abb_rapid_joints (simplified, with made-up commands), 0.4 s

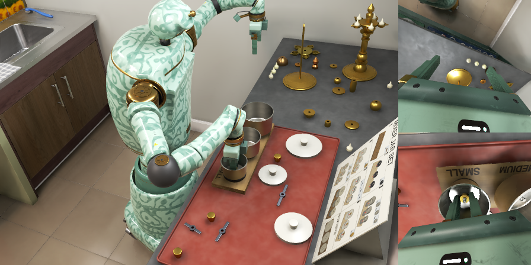R joints 95 64 -84 131 123 -112 101, 403 -261 63, 0 -1 -100, -2 100 -1, 21. L joints 108 83 -73 123 156 -138 95, 385 384 187, 0 0 -100, 0 100 0, 110. Torso joints 230. Base. Camera 627 -1250 1061, -25 73 -63, 96 25 -9
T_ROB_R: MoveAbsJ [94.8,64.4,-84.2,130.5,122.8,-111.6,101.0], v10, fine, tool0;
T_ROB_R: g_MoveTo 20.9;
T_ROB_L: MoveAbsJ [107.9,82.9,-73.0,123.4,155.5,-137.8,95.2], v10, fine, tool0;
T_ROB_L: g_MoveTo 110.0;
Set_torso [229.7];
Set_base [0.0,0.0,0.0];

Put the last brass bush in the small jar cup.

T_ROB_R: MoveAbsJ [94.1,64.4,-84.4,130.4,121.8,-111.0,100.6], v20, fine, tool0;
T_ROB_R: g_MoveTo 31.9;
Set_base [-0.1,-0.1,0.0];
